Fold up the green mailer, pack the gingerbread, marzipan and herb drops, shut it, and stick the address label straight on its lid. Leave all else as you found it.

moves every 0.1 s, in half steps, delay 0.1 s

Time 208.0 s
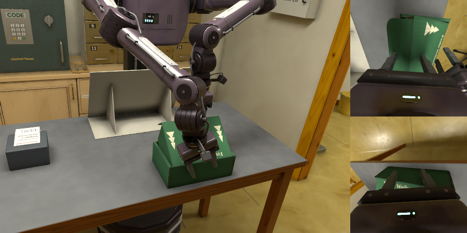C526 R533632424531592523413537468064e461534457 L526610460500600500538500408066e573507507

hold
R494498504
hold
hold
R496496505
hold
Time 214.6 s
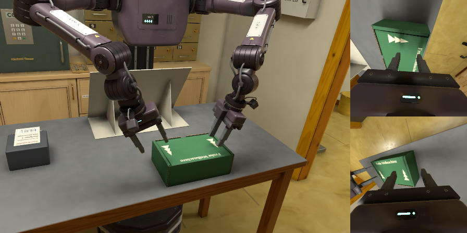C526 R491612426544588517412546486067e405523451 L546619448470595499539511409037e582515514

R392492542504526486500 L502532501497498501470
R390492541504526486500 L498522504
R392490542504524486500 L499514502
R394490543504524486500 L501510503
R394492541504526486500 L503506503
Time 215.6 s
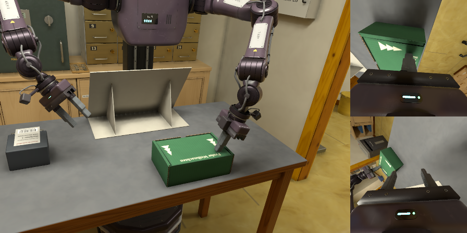C526 R430608447568573493432566530067e355514505 L546626447468595497539510409000e582521514

R393498540502524486500
R393500540504524486500
R391500539504526486500
R391502539504526486500
R391502539503526488500e508504549
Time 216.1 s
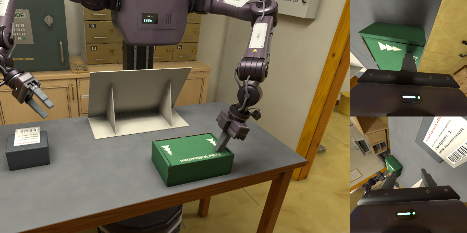C526 R400607457573564477450573547067e354507529 L546626447468595497540510409000e582521514

R391502539503526488500
R391502539504526486500
R395502539504524486500
R430500527501516492500
R476498512
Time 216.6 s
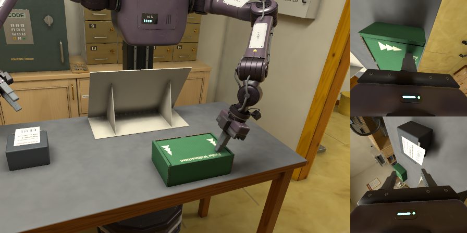C526 R370608467573556462472576558067e356508540 L547626447468595497540510409000e582522514

R499498502500502500500
hold
R504502502
R512528498489500495500
R520562493476500490500
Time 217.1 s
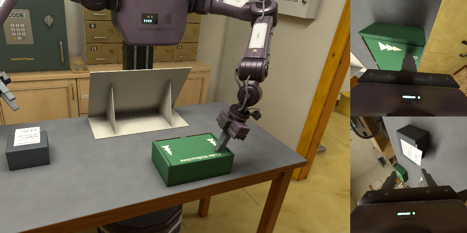C526 R369609467573555460474577558067e356509541 L547626447467594497539510409000e582522514

R530568486474500489500
R538556481482500492500e504574491
R538546481488500497500e513580505
R532530485494500500500e515568511
R525512491498500499500e512540507
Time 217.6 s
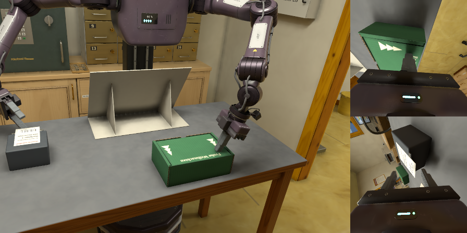C526 R378625463577541451480588543067e356530540 L547626447468595497540510409000e582521514

R512504496
R504500500
hold
R501498503500500500460
R501498503500500500460
R501498503500500500460
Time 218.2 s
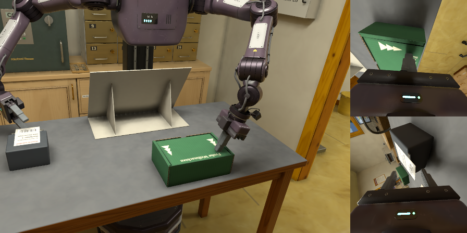C526 R380626462577541451481588543067e358536541 L547626447468595497540510409000e582522514

R501496503500500500460
R501498503500500500460
R501498503499500502466
hold
hold
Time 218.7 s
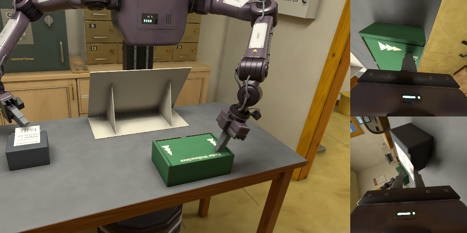C526 R380626462577541451480588543022e358535541 L547626447468595497540510409000e582522514

hold
hold
hold
hold
hold
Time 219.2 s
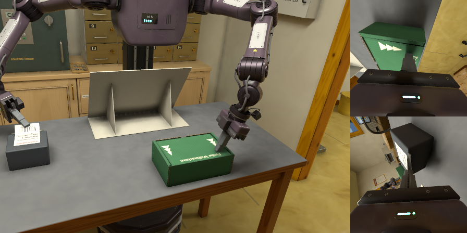C526 R380626462577541451480588543000e358535541 L547626447468595497540510409000e582522514

hold
R504500500500500500500
hold
hold
R505492498509500504500
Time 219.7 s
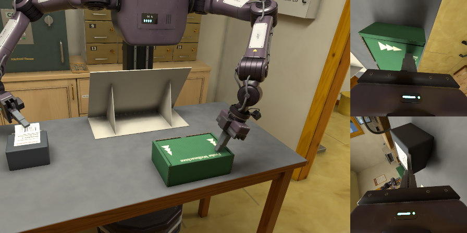C526 R380626462577541451481588543000e358535541 L547626447468595497540510409000e582522514

R507482494518500509500
R508468492523500512500
R508456492526500511500
R508448492517500507500
R507440494
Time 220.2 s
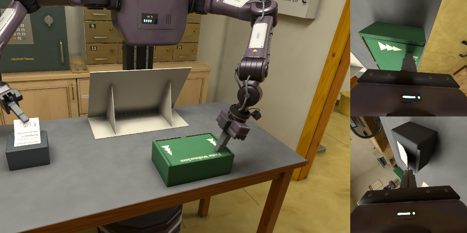C526 R382619459573555460474577558000e356528542 L547626447468595497540510409000e582522514

R503434499e502474520
R500432504e505474524
R497432512e506472526
R496438516e509476525
R499462513e506488516
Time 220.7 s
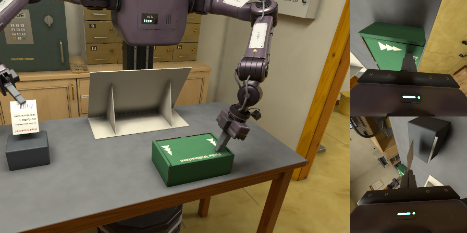C526 R381601460573556460473577558000e358519548 L547626447468595497540510409000e582522514

hold
R502498501500498500500
hold
hold
R546486489
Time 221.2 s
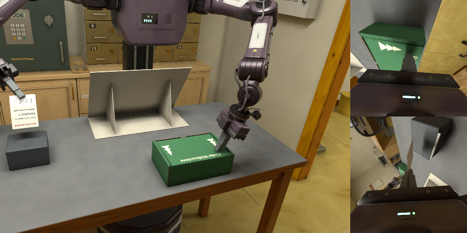C526 R381598461573556461473576558000e358517550 L547626447468595497540510409000e582521514

R591476475
R611480468e502514501
R615490468500502500500e492496482
R616494466e487502469
R616494466
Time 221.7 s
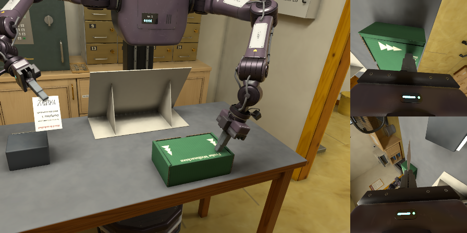C526 R407595453573556461473576559000e359519550 L547626447468595497540510409000e582521514

R618492466
R618492466
R617494468500502500500e487534427
R618494471e489534417
R619496480e489504390
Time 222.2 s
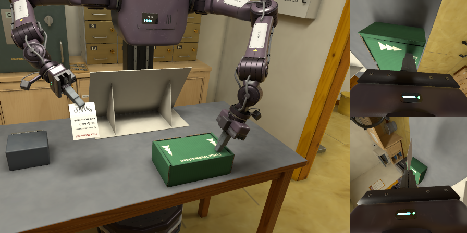C526 R439594443573556460474576559000e355526536 L547626447468595497540510409000e582521514

R619502489e494468357
R620506504499502502500e511452338
R621508516e532462334
R623510523e557482337
R622510524e572510352 Le495504496
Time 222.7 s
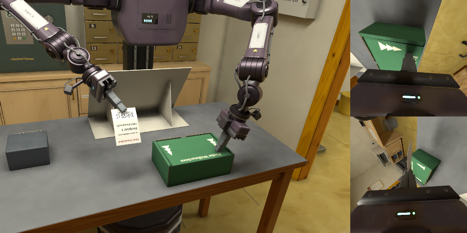C526 R471595442572556459474576559000e357520498 L547626447468595497540510409000e582521514

R621510526e587526369
R622512529501500498500
R622510524
R617512525498502499500
R609526524
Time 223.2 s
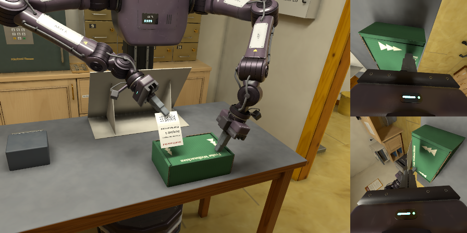C526 R505598448572556459475576559000e382526464 L547626447468595497540510409000e582521514

R593538521e606540453
R553526513e566522476
R516508504
hold
hold
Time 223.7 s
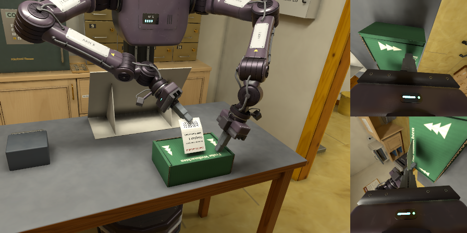C526 R521604452572556458475577559000e403535454 L547626447468595497540510409000e582521514

hold
hold
R500518504
R498538510
R494546519
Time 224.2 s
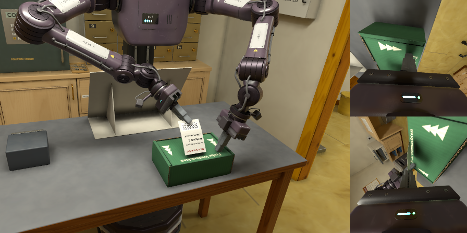C526 R520607452572556458475577559000e403535454 L547626447468595497540510409000e582521514

R490544524
R490544528e516524502
R489544526e516522502
R494540519
R496534514
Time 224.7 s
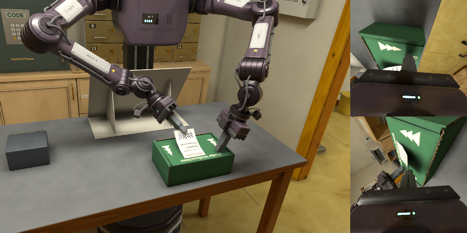C526 R518619458572556458475577559000e407542455 L547626447468595497540510409000e582521514

R499518508
hold
hold
L478484495
L452470486499500502500
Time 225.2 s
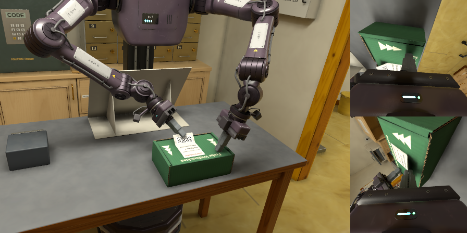C526 R518623459572555458475577559000e408545456 L547626447468595497540510409000e582521514

L429474479498500504500
L419488477500500504500
L412496477
L418498479498500504500
L451506488
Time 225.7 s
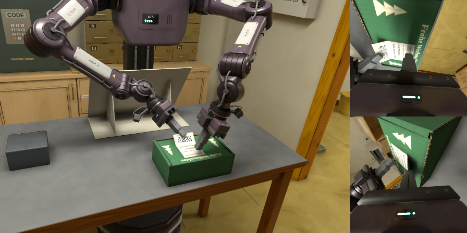C526 R518623459572555458475577559000e408545456 L526622440465594497539512409000e574522508

L486518498
R499500502 L501522503
R499500502500500500514 L501518503
L501510503
hold
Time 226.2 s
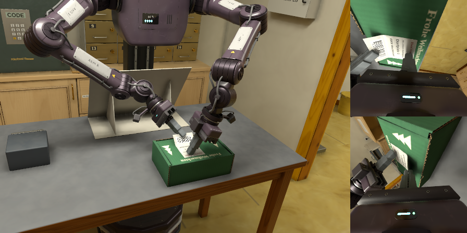C526 R518623459572556458475577559000e408545456 L522626439464593496540511409000e570526505

hold
hold
hold
R497498503502500501500
R481496509509500504500
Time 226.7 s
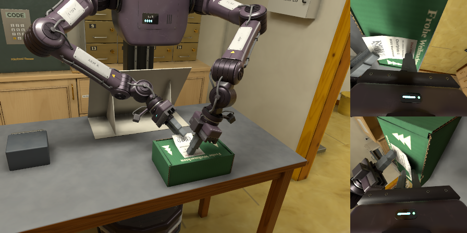C526 R517623459572556459475577559014e408545456 L522626439464593496540511409000e570526505

R463492517518500508500
R447486519530500512500
R436480514535500515536
R427466494527500513500e427434520
R420454473516500509500e419432534
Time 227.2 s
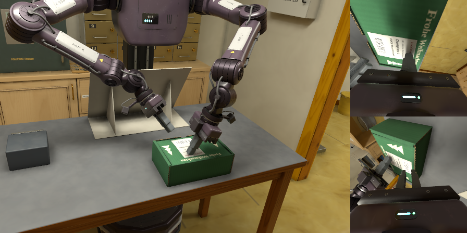C526 R504619462566570473469559575014e395536458 L522626439464593496539511409000e570526505

R419450466513500505500
R419448466511500505500
R419448464509498504500
R425452467509498504500 L498502504
R455470479 L496490509
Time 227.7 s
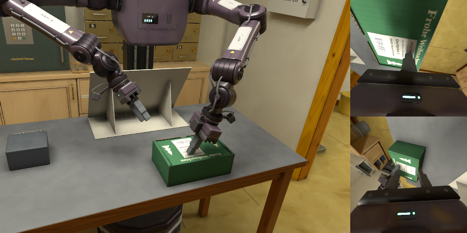C526 R482605452563575481466549580050e372521472 L522626439464593496540511409000e570526505

R485488494 L492480520501500498500e508480501
R500498500501500503500 L486488540502502484500
L482506553503502473500
L484514539500502478500
R498498504 L494516515
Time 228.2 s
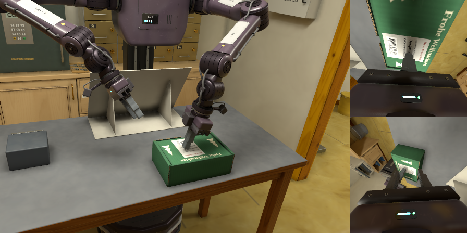C526 R478603450562577482465547581050e367520478 L518625447476597498540507409000e570521505

hold
L503502503
L501488509
L496478520501500498500
L488488540502500486500
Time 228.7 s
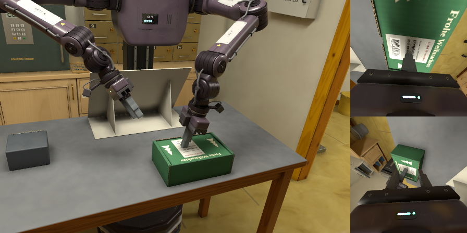C526 R478603450562577482465547581050e367520478 L518625449479598498540507408000e570522505

L482506555503500473500
L486516540500502478500
L495518513499502491500
L503512503
hold
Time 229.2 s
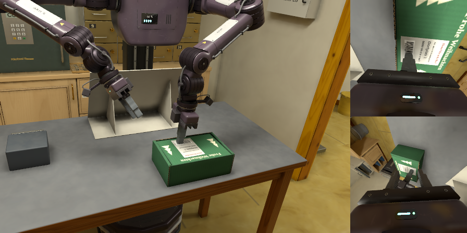C526 R478603451562577482465547581050e367520478 L515627456493600499540502408000e566521502

hold
hold
hold
L520458508499500502540
L543418516501500503540e548446526
L572422525500500506540e570442546
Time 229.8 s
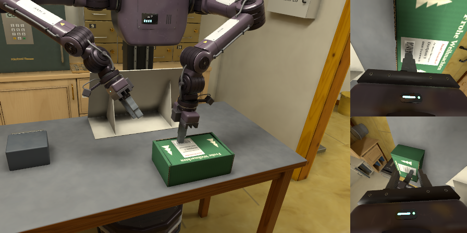C526 R478603450562577482465547581050e367520478 L516624457493600499539502408000e568519504

L596446535499500508540
L607458540501498509534
L608462538501498509500
L606462537501500509500
L598464536499500508500e547480576
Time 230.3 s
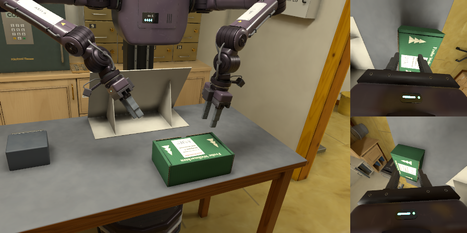C526 R478603451562577482465547581050e368519478 L541609465486599498540504409050e589508522

L562478523
hold
hold
L498500499
hold
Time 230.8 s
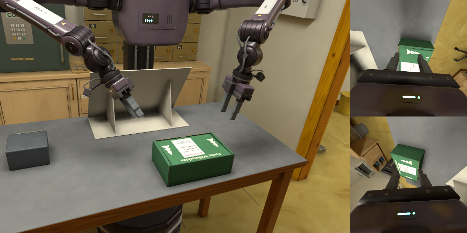C526 R478603451562577482465547581050e367519478 L555604470482598498540505408050e596505534

hold
L502498505
L503498503
hold
hold
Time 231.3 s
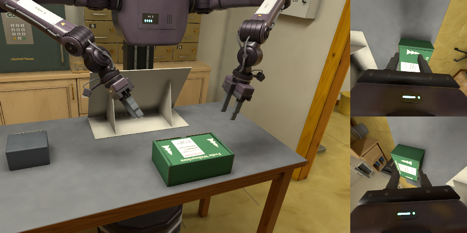C526 R478603451562577482465547581050e367519478 L555604470482598498540505408050e596505534

hold
hold
hold
hold
hold
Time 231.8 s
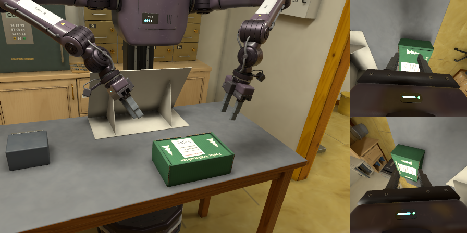C526 R478603451562577482465547581050e367519478 L555604470482598498540505408050e596505534

hold
hold
hold
hold
hold
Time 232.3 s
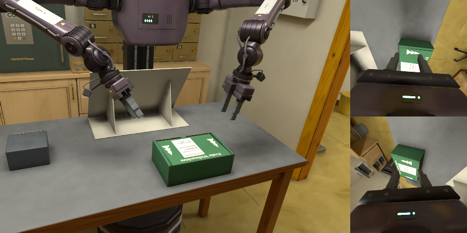C526 R478603451562577482465547581050e367519478 L555604470482598498540505408050e596505534

done
